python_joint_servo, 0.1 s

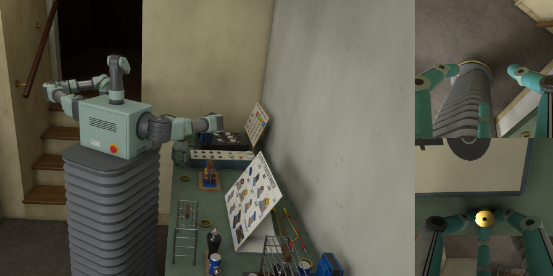R joints 84 19 -107 91 -121 84 49, 496 -62 865, 0 0 -100, -100 -2 0, 20, tips 0 -21 146, 20 12 146, -10 5 146. L joints 91 75 -83 116 -127 120 1, 398 401 1049, 1 0 -100, 100 0 1, 81, tips 0 48 146, 42 -25 146, -42 -24 147. Torso joints 419. Base. Camera -1159 -1000 1779, 84 39 -36, 45 -89 8
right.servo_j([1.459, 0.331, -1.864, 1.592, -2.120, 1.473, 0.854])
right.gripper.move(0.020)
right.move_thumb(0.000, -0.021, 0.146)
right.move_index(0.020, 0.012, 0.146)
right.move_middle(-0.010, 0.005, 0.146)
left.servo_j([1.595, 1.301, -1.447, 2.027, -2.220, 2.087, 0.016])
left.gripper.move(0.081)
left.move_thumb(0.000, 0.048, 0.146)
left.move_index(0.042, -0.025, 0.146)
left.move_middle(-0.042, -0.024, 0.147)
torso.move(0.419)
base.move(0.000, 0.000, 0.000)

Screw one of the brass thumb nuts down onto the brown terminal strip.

right.servo_j([1.462, 0.325, -1.862, 1.599, -2.121, 1.478, 0.865])
right.gripper.move(0.006)
right.move_thumb(0.000, -0.013, 0.143)
right.move_index(0.009, 0.004, 0.141)
right.move_middle(-0.001, 0.000, 0.141)
left.gripper.move(0.080)
left.move_index(0.042, -0.024, 0.146)
